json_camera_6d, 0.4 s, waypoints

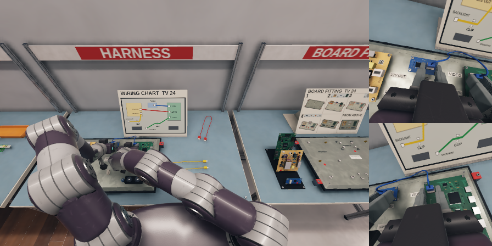R -288 132 872, -1 -14 99, 100 1 1, 27. L -415 124 875, 0 -6 100, 100 0 0, 27. Base. Camera 828, 0 -65 -76
{"right": {"position": [-0.288, 0.132, 0.872], "rotation": [0.008, -0.990, -0.144, 1.000, 0.006, 0.014], "gripper": 0.027}, "left": {"position": [-0.415, 0.124, 0.875], "rotation": [-0.005, -0.998, -0.055, 1.000, -0.004, -0.002], "gripper": 0.027}, "base": [0.000, 0.000, 0.000]}

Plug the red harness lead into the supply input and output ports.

{"right": {"position": [-0.280, 0.127, 0.819], "rotation": [0.009, -0.989, -0.146, 1.000, 0.007, 0.015], "gripper": 0.027}, "left": {"position": [-0.415, 0.120, 0.832], "rotation": [-0.005, -0.998, -0.055, 1.000, -0.005, -0.002], "gripper": 0.027}, "base": [0.000, 0.000, 0.000]}
